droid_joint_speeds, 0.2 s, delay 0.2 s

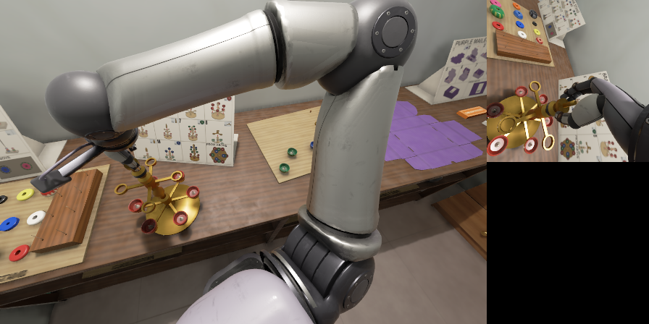R joints 147 24 68 113 -73 -60 66, 413 64 272, -1 0 -100, 95 32 -1, 21, tips 11 22 104, 20 55 105, 6 56 104, -8 34 50. Torso joints 694. Base. Head -31 54. Camera 114 -40 557, 51 -30 -81, -51 -86 0

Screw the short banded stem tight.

[0.07, -0.82, -0.27, -0.80, 0.78, -0.96, 1.38, 0.93, 0.000, 0.000, 0.000, 0.000, 0.000, 0.000, 0.000, 0.000, 0.000, 0.000, 0.000, 0.000, -0.001, 0.000, 0.000, 0.00, 0.00, 0.00]
